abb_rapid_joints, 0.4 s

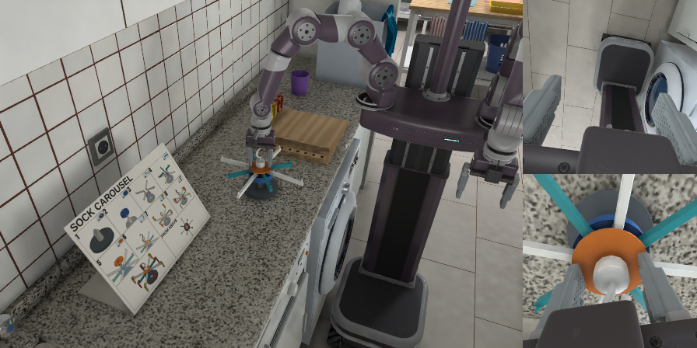R joints 60 34 38 88 -1 19 105, 249 -516 121, 0 -1 -100, -28 96 -1, 56. L joints -6 14 17 116 0 32 6, 383 155 280, 0 0 -100, 0 -100 0, 94. Torso joints 919. Base. Camera 1375 -45 971, -74 -31 -59, -39 92 0
T_ROB_R: MoveAbsJ [59.9,34.2,38.2,87.9,-0.6,19.4,104.6], vmax, fine, tool0;
T_ROB_R: g_MoveTo 55.9;
T_ROB_L: MoveAbsJ [-5.7,13.8,17.4,116.5,0.0,32.3,5.7], vmax, fine, tool0;
T_ROB_L: g_MoveTo 94.0;
Set_torso [919.1];
Set_base [0.0,0.0,0.0];

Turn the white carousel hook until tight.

T_ROB_R: MoveAbsJ [59.9,34.2,38.1,88.0,-0.1,19.3,54.1], vmax, fine, tool0;
